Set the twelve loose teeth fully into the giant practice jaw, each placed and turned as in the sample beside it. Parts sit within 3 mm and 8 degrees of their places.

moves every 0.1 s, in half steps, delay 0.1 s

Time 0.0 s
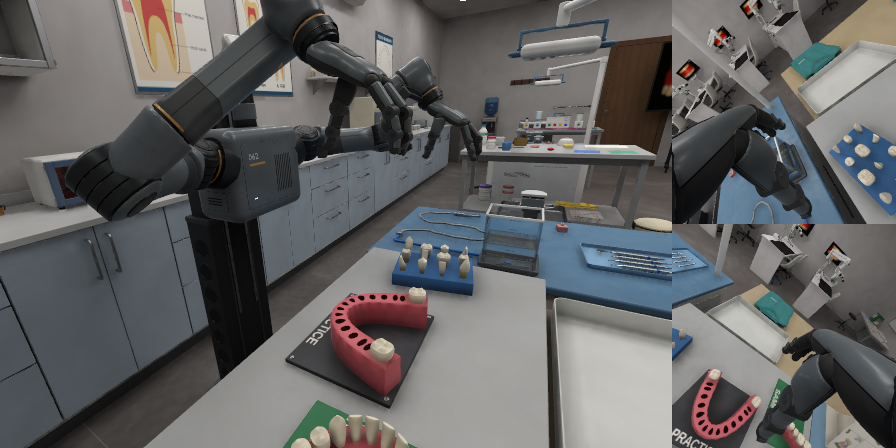C519 R507508372500600500585500447096t517487622i529606624m506607625r482607621e417516369 L571525459500600500415500552096t517513622i529394623m506393625r482393621e543520553

hold
B499500496
B497500485
B494500470
R494498497 L494498497 B492500455
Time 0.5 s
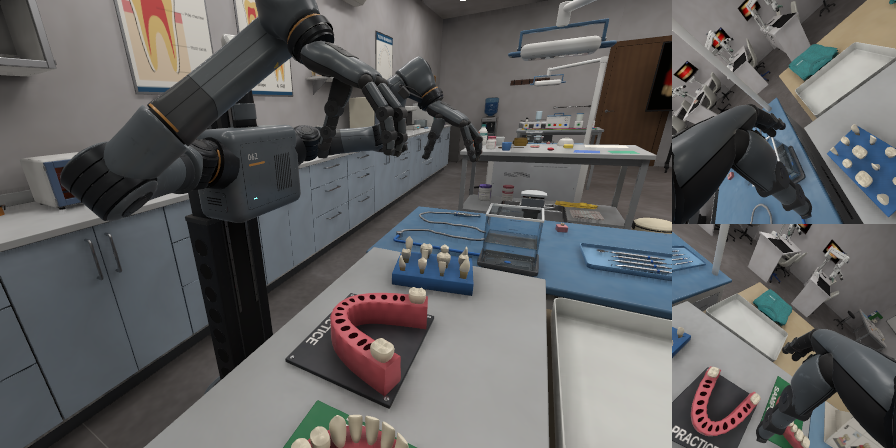C519 R504508370500600500583500445096t517487622i529606623m506607625r482607621e415516369 L570526456500600500416500554096t517513622i529394623m506393625r482393621e543520551

R492500497 B489501443
L496498496 B487501434
B486501430
R499498501 B486501428
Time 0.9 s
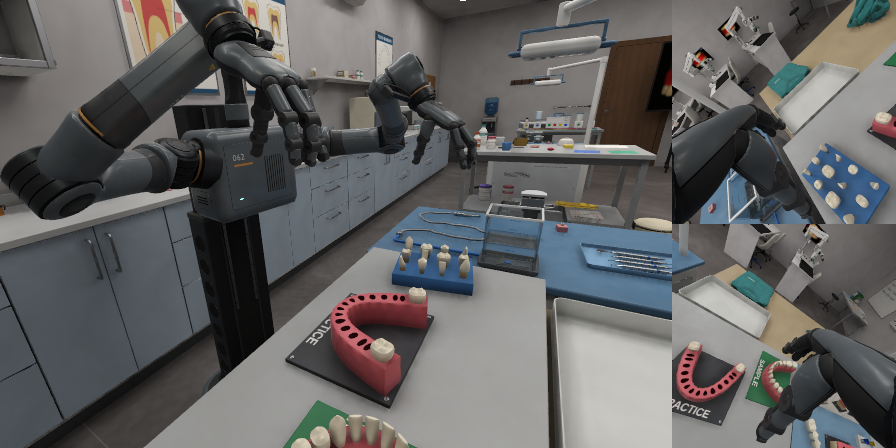C519 R475508361500600500572500431096t517487622i529606623m506607625r482607621e390516375 L555525434500600500427500568096t517513622i529394623m506393625r482393621e546520534

B486501428
B487501431
B488501438
B490501449
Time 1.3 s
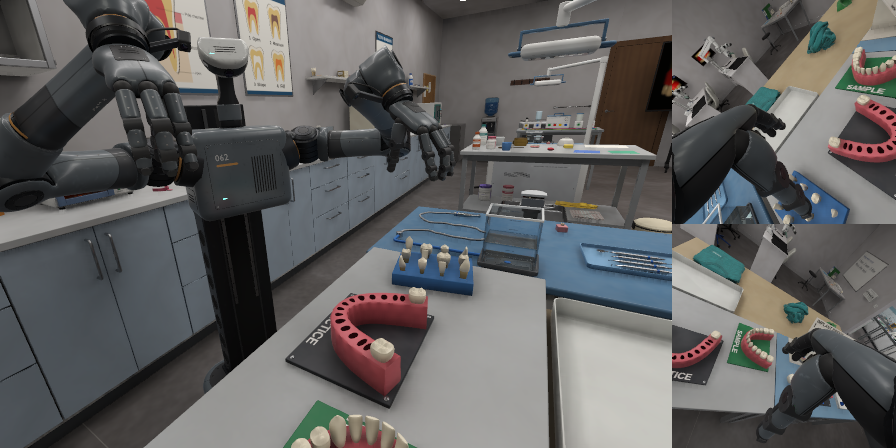C519 R439508357500600500556500417096t517487622i529606623m506607625r482607621e359516390 L533525411500600500443500582096t517513622i529394623m506393625r482393621e546520510

B492501461
R506498503 B495500475
R507500502 L506502503 B497500489
hold
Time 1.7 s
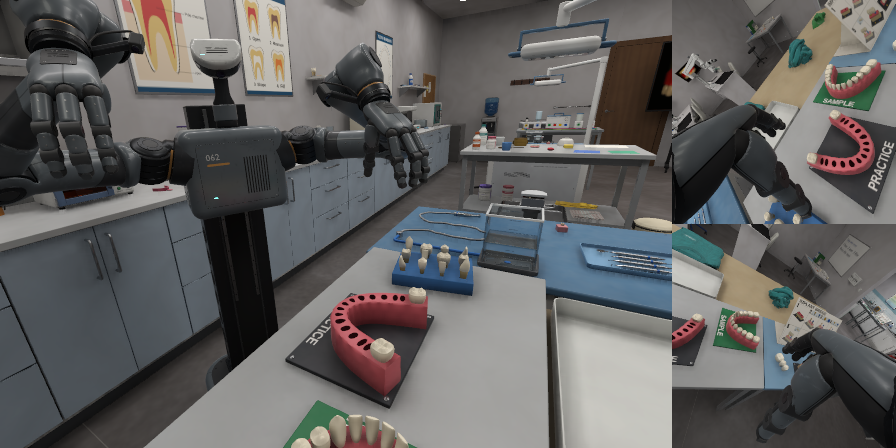C519 R421507359501600500547500412096t517487622i529606623m506607625r482607621e342516401 L520525402501600500452500588096t517513622i529394623m506393625r482393621e544520497

R506500500 L504500502
hold
hold
hold
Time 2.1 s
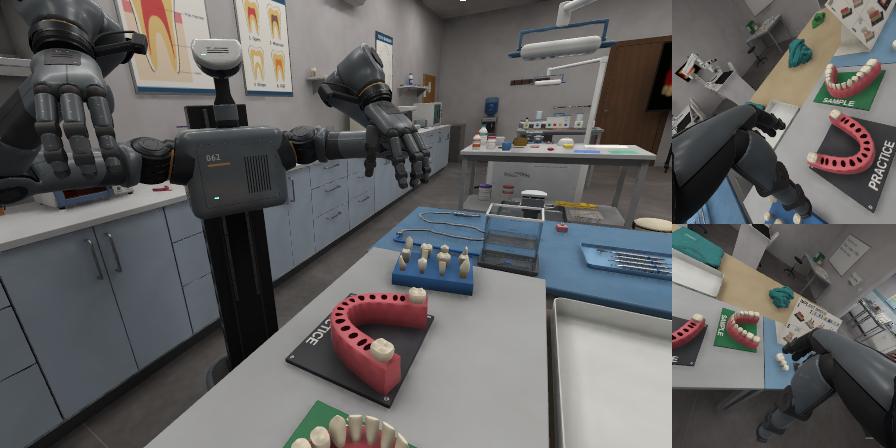C519 R422508359500600500547500412096t517487622i529606623m506607625r482607621e343516401 L521525402500600500452500588096t517513622i529394623m506393625r482393621e543520497

hold
Lm500513500r500505501
Lm500539491r502527499
Li500501500m500556469r505559478
Lm500546455r504558453
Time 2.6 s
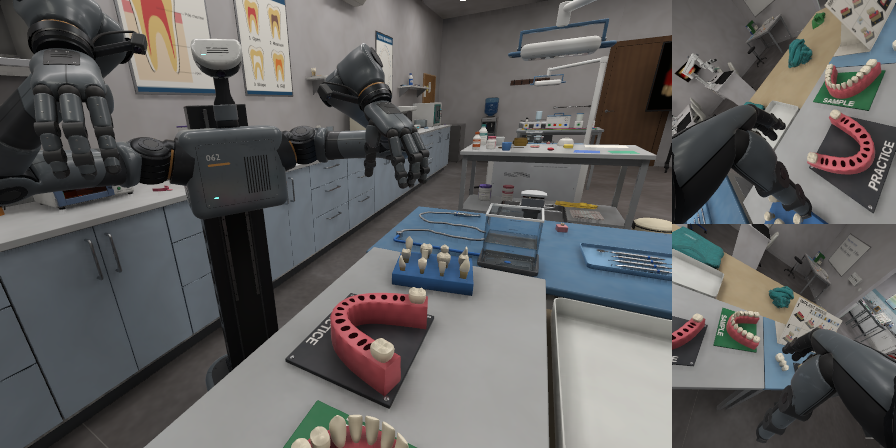C519 R422508359500600500547500412096t517487622i529606623m506607625r482607621e343516401 L521525402500600500452500588094t517513622i529394623m506410624r483403622e543520497

Lm500523462r502534450
Lm500506480
Lm500501493
Lr500500496
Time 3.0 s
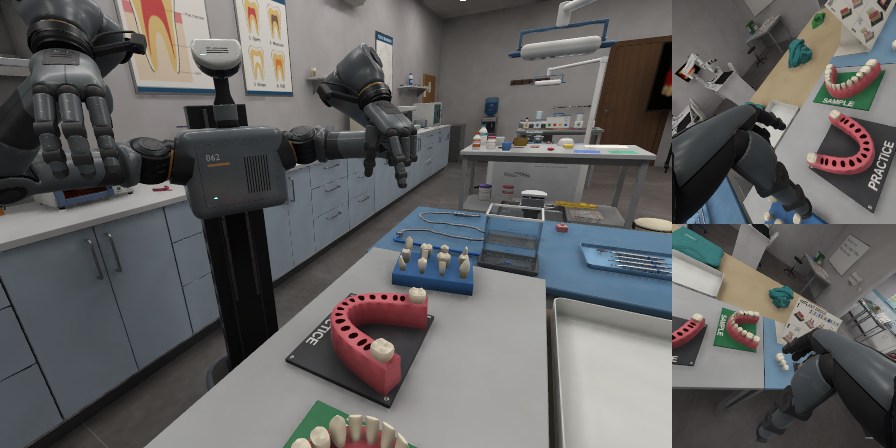C519 R422508359500600500547500412096t517487622i529606623m506607625r482607621e342516401 L521525402500600500452500588071t517513622i529395624m506456577r487460571e543520497

L503502503500502500500t500496501i499509501
L508508509500506500500t500490502i499515502
L522524518500516500500t500490501i499515501
L546548537499532501500t500488500i499513500
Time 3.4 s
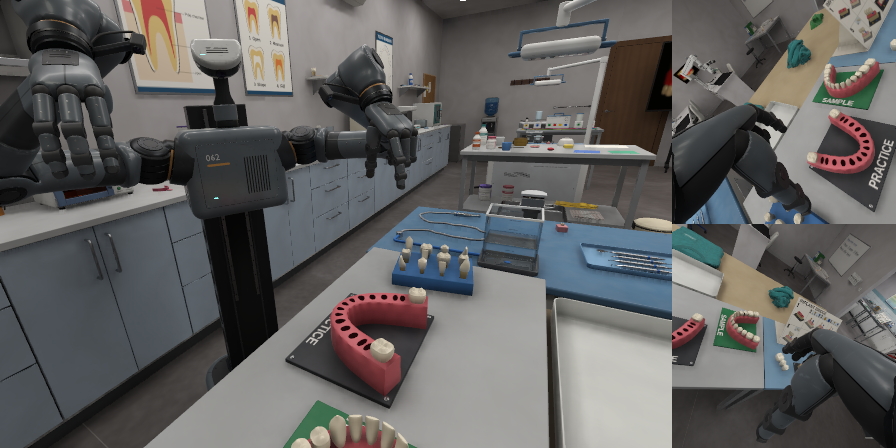C519 R422508359500600500547500412096t517487622i529606623m506607625r482607621e342516401 L522526403500600500454500589062t517508623i528404625m506456575r487460567e544521499

L569568556497544500500t500488500i499511500
L583580568497552500500t500487500i499512500
R503498503 L582584566499554501500t500486500i499512500
L576588560499552501500t500488500i500505500
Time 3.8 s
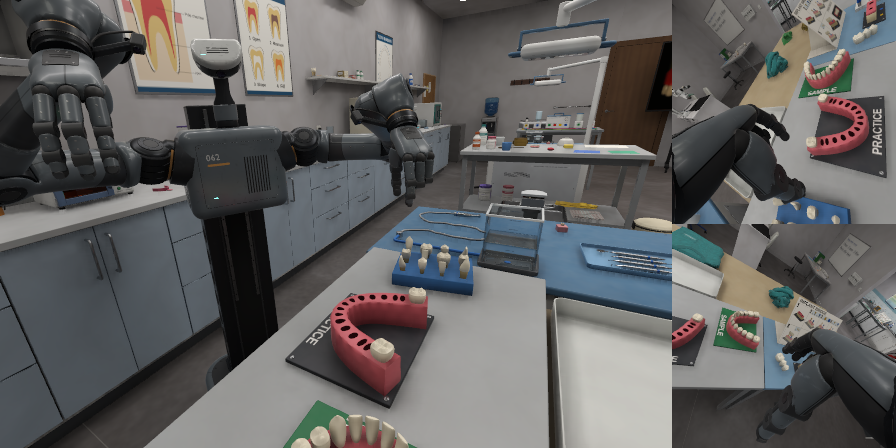C519 R422507359500600500547500412096t517487622i529606623m506607625r482607621e342516401 L535540414500600499483501599039t517493624i527420625m506456575r487460567e546525521

R497502497 L559588546497544500500t500490500i500504500
L537588528497526500500t500502500i500504499
L518586513500512500500t501492499i499515497m500500498r500500498
L505580506t500499500i500501500m500500499r500499500
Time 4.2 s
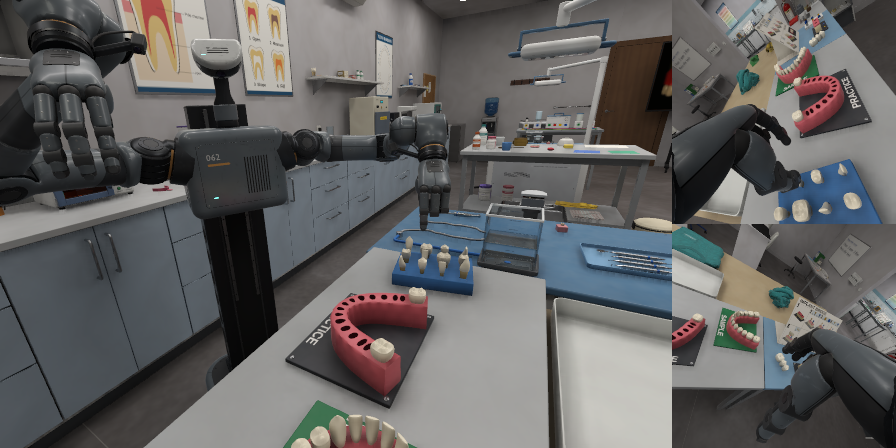C519 R422508359500600500547500412096t517487622i529606623m506607625r482607621e342516401 L548559424499600497514503599024t517482624i526428625m506456575r487460567e543529536

L501566501t500494500i500503500r500499500
L499542499t499500500i500493501m500500501r500500501
L499520499
L499506501
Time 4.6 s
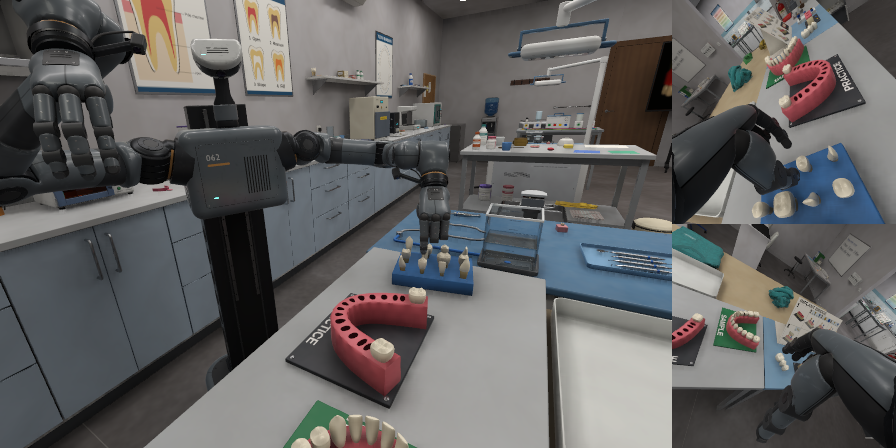C519 R422508359500600500547500412096t517487622i529606623m506607625r482607621e342516401 L549573424499600498516502599018t517478623i525432624m506456574r487459566e543534537

hold
hold
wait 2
L499500499
L496502498501502499500
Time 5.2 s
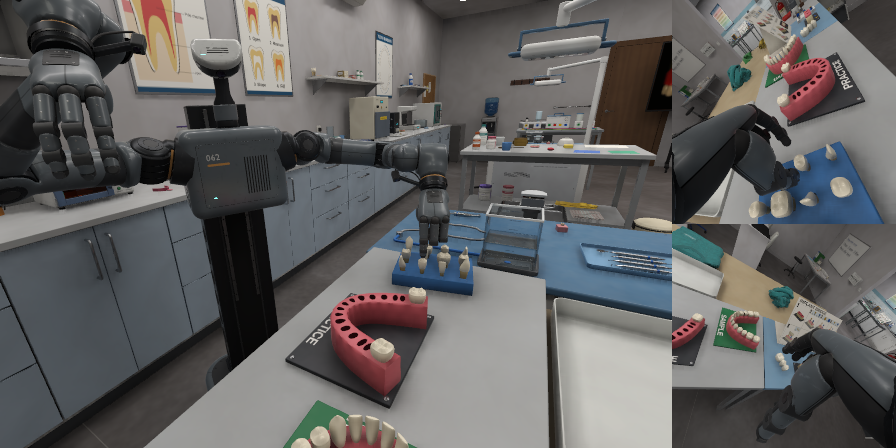C519 R422508359500600500547500412096t517487622i529606623m506607625r482607621e342516401 L548574425499600498516502599020t517479623i526428625m506456575r487460567e543534537

L494506497
L496512498
L497520500
L499526501
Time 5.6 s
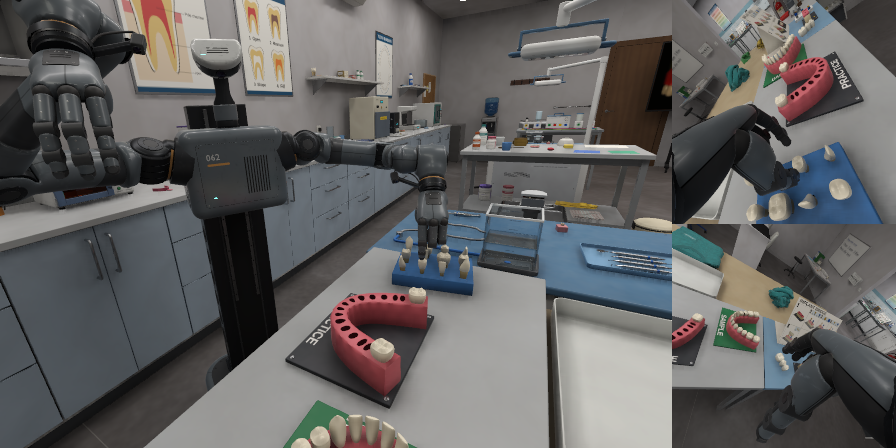C519 R422508359500600500547500412096t517487622i529606623m506607625r482607621e342516401 L548575424500600499517501599020t517479623i526428625m506456575r487460567e543535537

L500526500
L500522500
L500518500
L500512500
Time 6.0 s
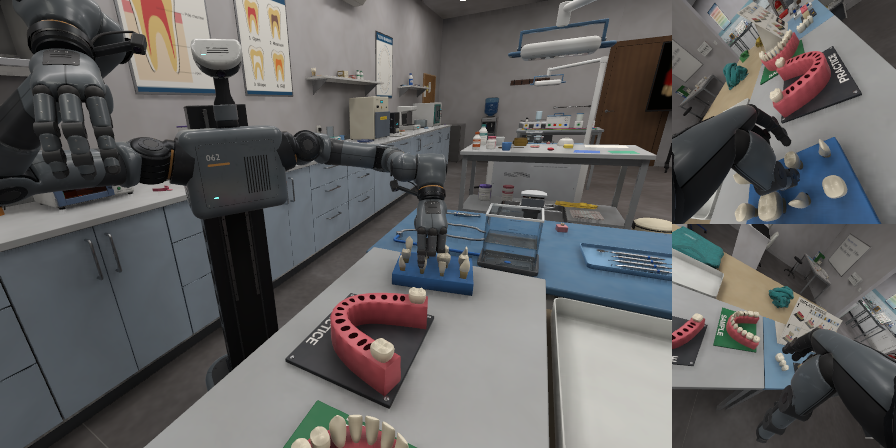C519 R422508359500600500547500412096t517487622i529606623m506607625r482607621e342516401 L547581424500600499517501599020t517479623i526428625m506456575r487460567e542537537

L500506500
L500504500
hold
hold
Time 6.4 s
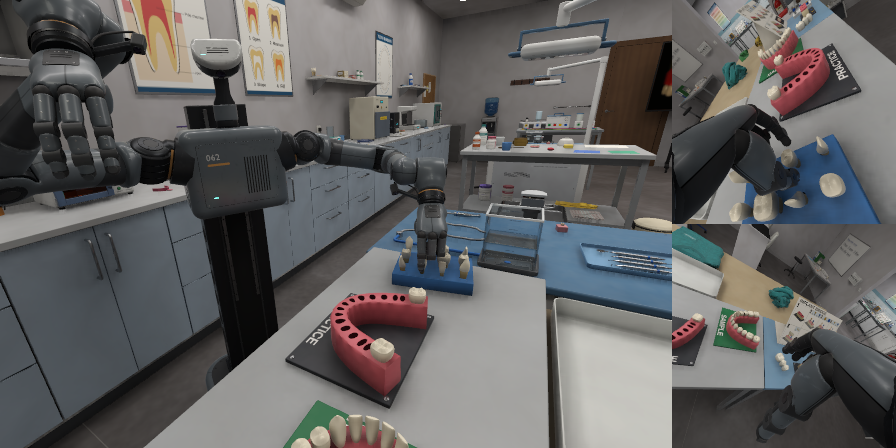C519 R422508359500600500547500412096t517487622i529606623m506607625r482607621e342516401 L548583424500600499517501599020t517479623i526428625m506456575r487460567e542538537

hold
Lt500495500i500504500
hold
hold
Lt500496500i500504500
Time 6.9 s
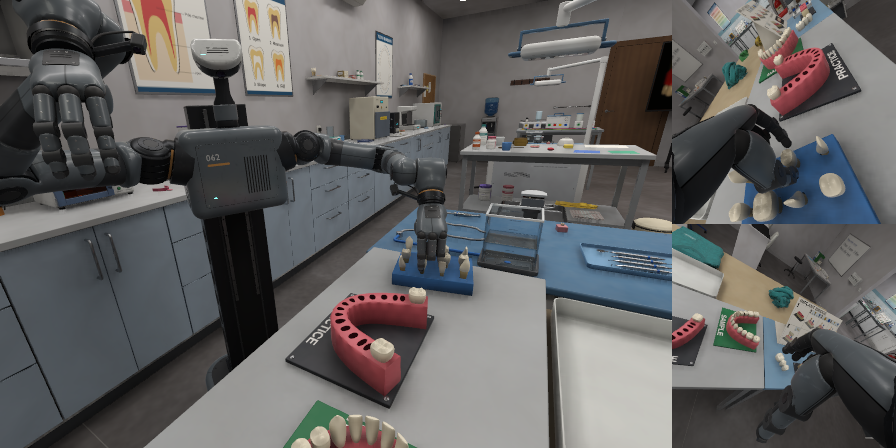C519 R422508359500600500547500412096t517487622i529606623m506607625r482607621e342516401 L548583424500600499517501599015t517475623i525432625m506456575r487460567e542538537

hold
Lt500497500i500504500
Lt500497500i500504500
Lt500501500i500499500
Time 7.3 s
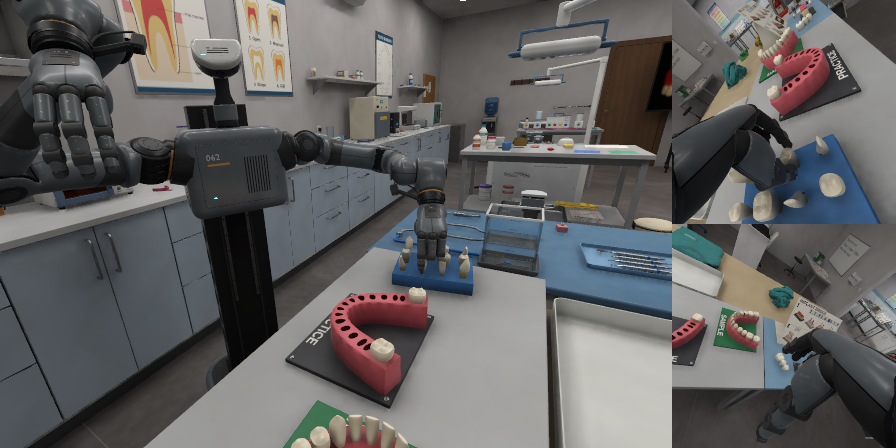C519 R422508359500600500547500412096t517487622i529606623m506607625r482607621e342516401 L548583424500600499517501599010t517472623i525435625m506456575r487460567e542538537

Lt501497499i500503499m500500499r500500499
Lt501493498i500507498m500500497r500500497
L500496500t501492498i500508498
L500488500t500492498i499508497m500500497r500500497
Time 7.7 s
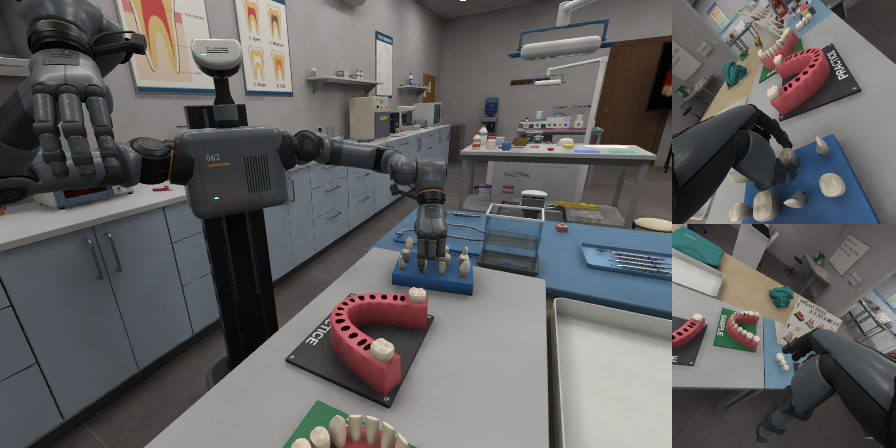C519 R422508359500600500547500412096t517487622i529606623m506607625r482607621e342516401 L548583424500600499517501599009t517471623i525436624m506456573r487459565e542538537

L499468499t501492498i499508498m500500497r500500497
L496444498m500500497r500500497
L486424485500504500500t502491498m500500497r500500497e509474480
L471414461500510500500i499509497m500500497r500500497e513482452
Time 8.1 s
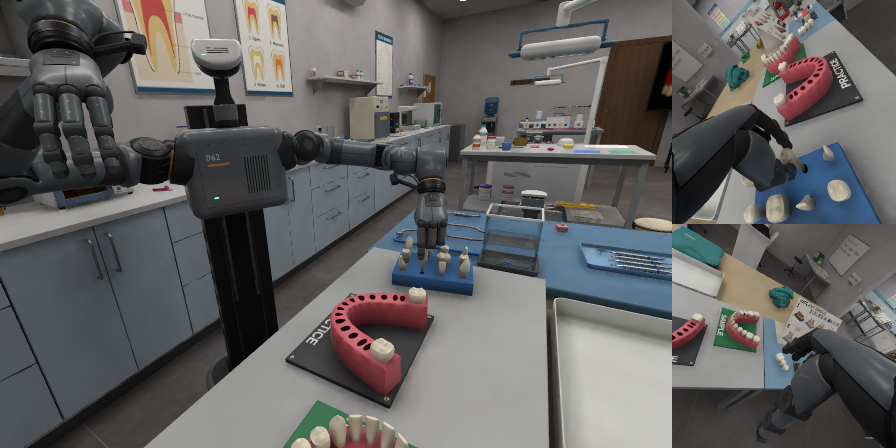C519 R422508359500600500547500412096t517487622i529606623m506607625r482607621e342516401 L547574424500600498517502598008t516471623i525437625m506456569r487459561e543535537

R500500500 L452424435500516500500m500500497
L436452415500522500500t502490498m500500497r500499498
L425476403500524500500
L421490399500524500500m500499498r500499498
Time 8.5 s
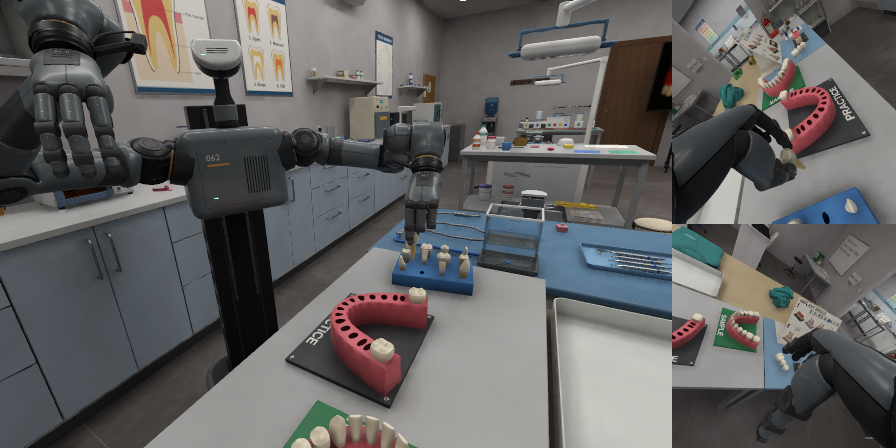C519 R422508359500600500547500412096t517487622i529606623m506607625r482607621e343516401 L536560408499600499530501595008t516471623i525437624m506456565r487459558e545535521

L421496399499526499500
L421498399497526500500
L422500400499524501500
L422502397500524500500
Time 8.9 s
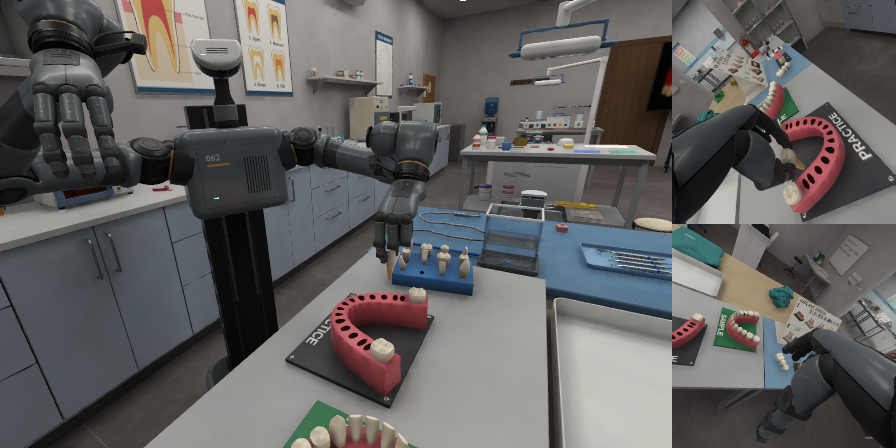C519 R422508359500600500547500412096t517487622i529606623m506607625r482607621e343516401 L519559386499600499548501588008t516471623i525437624m506455564r487458557e540538494

L428508403499522499500
L435514413497520500500
L451516436497516500500
L471512464497510500500
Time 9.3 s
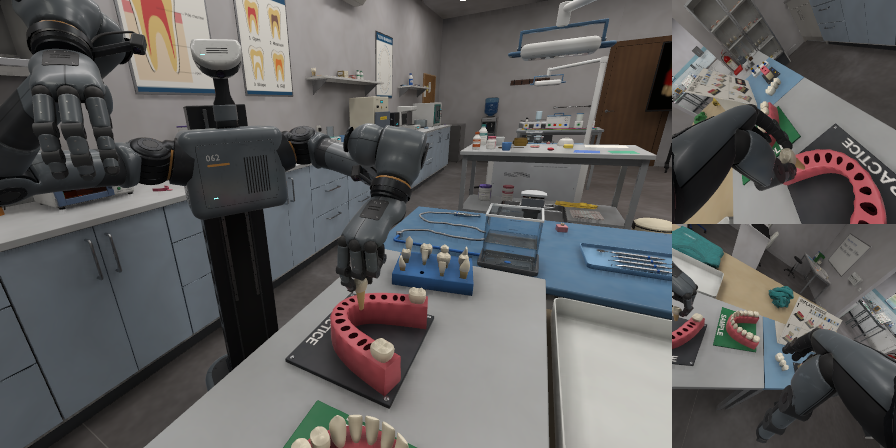C519 R422508358500600500547500412096t517487622i529606623m506607625r482607621e342516401 L503561365499600500562501578008t516471623i525437624m506455564r487458557e528536471

R503498503 L492508486
L502504496
hold
hold
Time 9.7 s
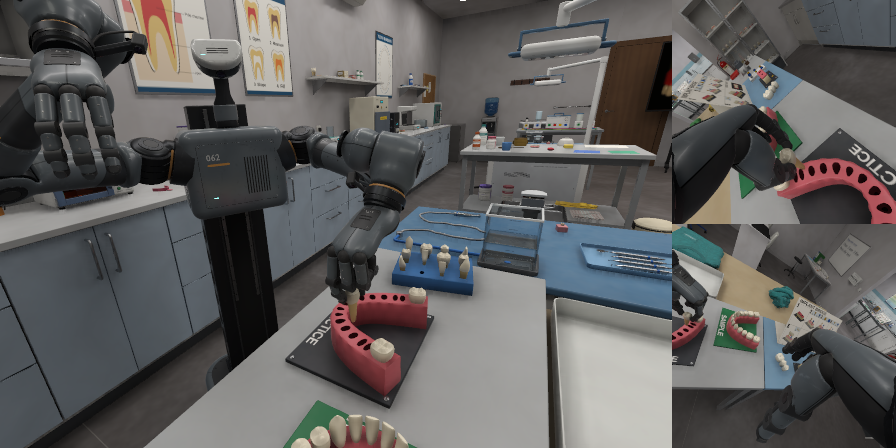C519 R422507359500600500547500412096t517487622i529606623m506607625r482607621e343516401 L501563362499600499564501576008t516471623i525437624m506455564r487458557e523535465

R497500500 L499500499
hold
L499500501499500501500
R500500500 L500500506497502503500
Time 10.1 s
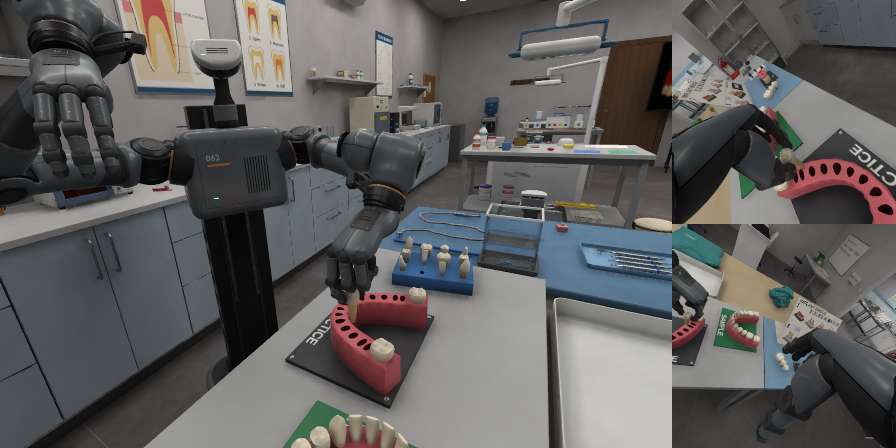C519 R422508359500600500547500412096t517487622i529606623m506607625r482607621e343516401 L501563362499600499564501577008t516471623i525437624m506455564r487458557e523535465

L500504506496502504500t503490498r500499500
L500510503497502503500
L500516503499502501500
L499522501
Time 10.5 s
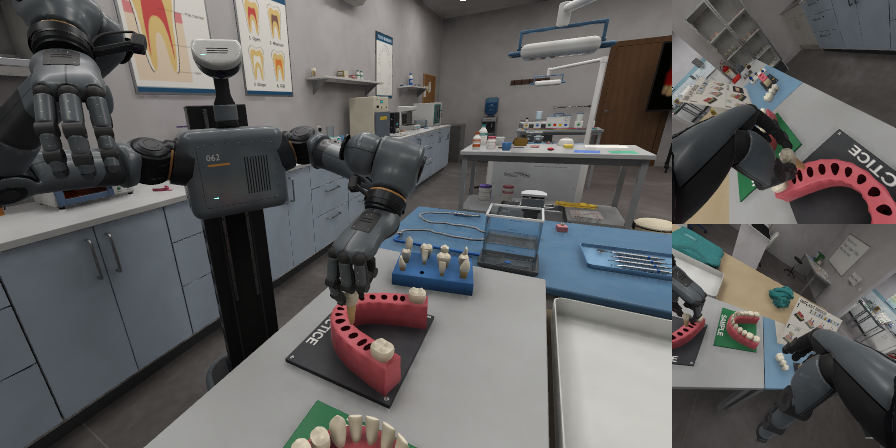C519 R422508359500600500547500412096t517487622i529606623m506607625r482607621e342516401 L501564362497600496566505575008t516471623i525437624m506455564r486457557e524537467

L500530500
L500534500
L500532500
L500530500
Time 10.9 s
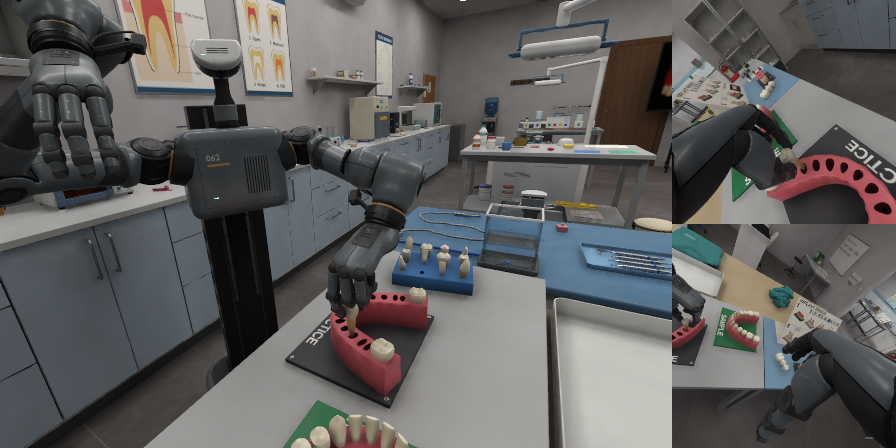C519 R422508359500600500547500412096t517487622i529606623m506607625r482607621e342516401 L501571363497600496566505575008t516471623i525437624m506455564r486457557e524540468

L500528500e501506504
L501524501
L501518501
L499516501
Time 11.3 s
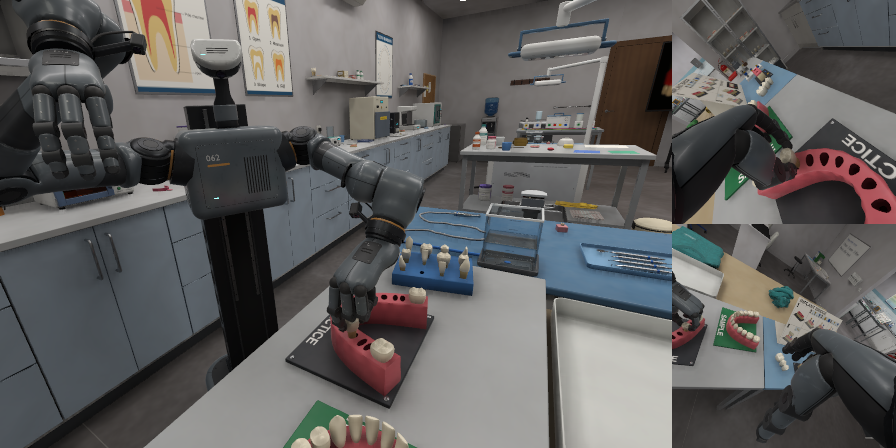C519 R422508359500600500547500412096t517487622i529606623m506607625r482607621e342516401 L501577363497600496566505575008t516471623i525437624m506455564r486457557e524542468

L500514500
L500510500
L497506500
hold
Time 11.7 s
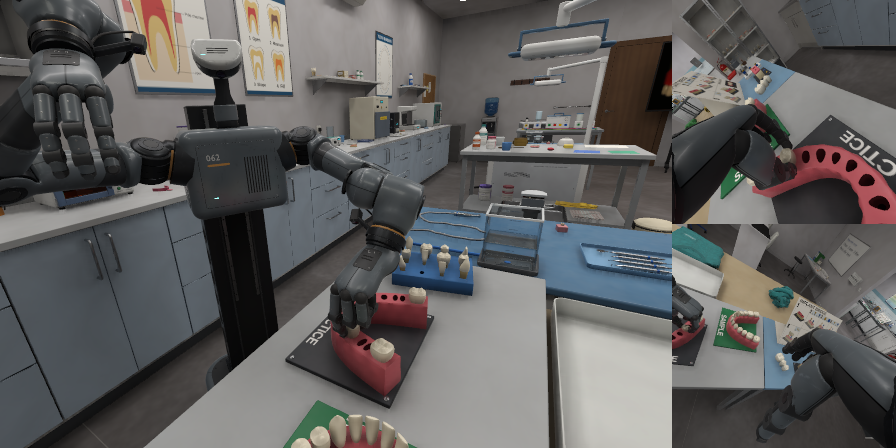C519 R422508359500600500547500412096t517487622i529606623m506607625r482607621e342516401 L501579363497600496566505575009t516471623i525437624m506455564r486457557e523543469

hold
L500502500t502493498i499507498
Lt501498499i500502499
Lt500501500i500499500
L499496501t500501500
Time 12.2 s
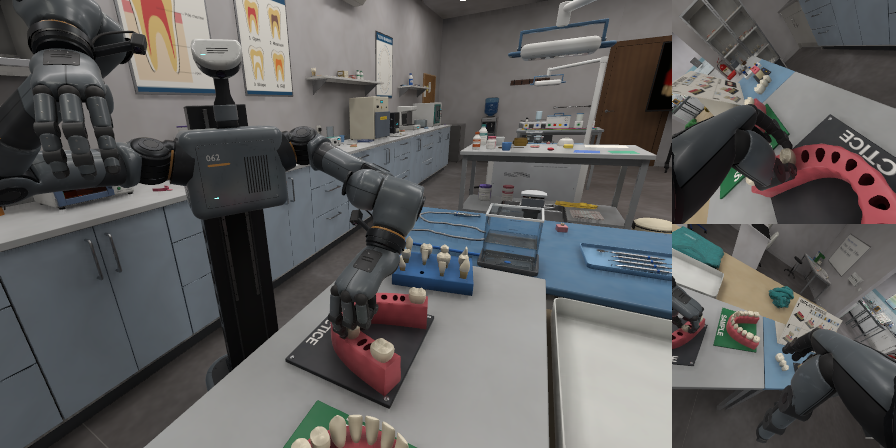C519 R422508359500600500547500412096t517487622i529606623m506607625r482607621e343516401 L501580363497600496566505575009t516471623i525437624m506455564r486457557e523543469

L499490501t500501500i500498500
L501482501500498500500t500502500i500497500
L511464509500488500500t500503500i500496500
L528452521501476499500t500504500m500501503r500501502
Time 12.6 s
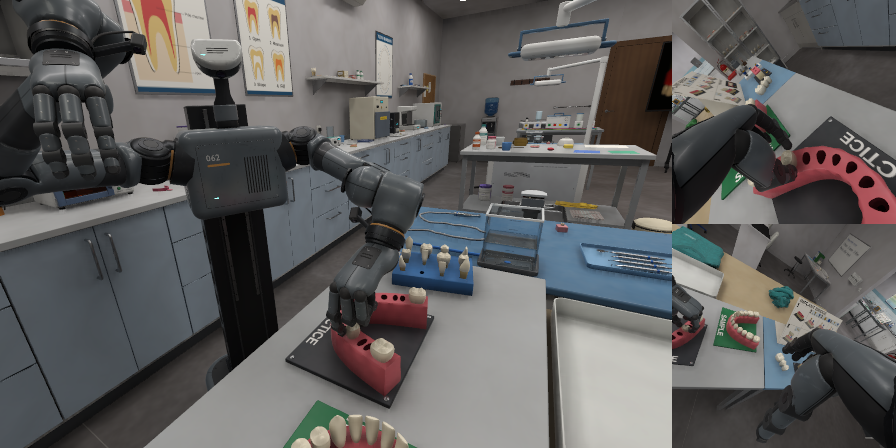C519 R422508359500600500547500412096t517487622i529606623m506607625r482607621e342516401 L501578363497600496565505576012t516473623i525435624m506455564r486457557e524543469

L558462544504452496500t501503500m500500506r500502506
R503498503 L582478563506430495500i500499500m500500506r500503507
L595490575507416496500m500500506r500501506
L600496576509410497500m500501505r500500504
